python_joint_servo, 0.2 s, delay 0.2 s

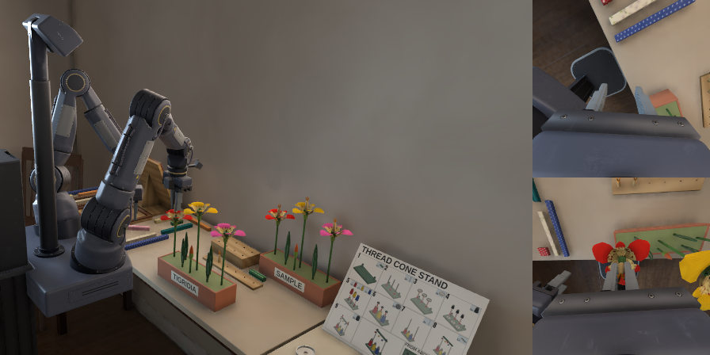R joints -32 25 -6 108 -16 56 33, 392 -68 269, 0 3 -100, 6 -100 -3, 11. L joints -37 24 -17 133 -22 34 100, 302 119 182, 0 0 -100, 86 -50 -1, 50. Torso joints 577. Base. Camera -552 -1445 925, 68 67 -30, 72 -69 8
right.servo_j([-0.560, 0.440, -0.112, 1.887, -0.285, 0.979, 0.578])
right.gripper.move(0.011)
left.servo_j([-0.640, 0.419, -0.290, 2.316, -0.386, 0.590, 1.752])
left.gripper.move(0.050)
torso.move(0.577)
base.move(0.000, 0.000, 0.000)

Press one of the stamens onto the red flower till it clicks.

right.servo_j([-0.552, 0.459, -0.116, 1.899, -0.290, 0.944, 0.578])
right.gripper.move(0.000)
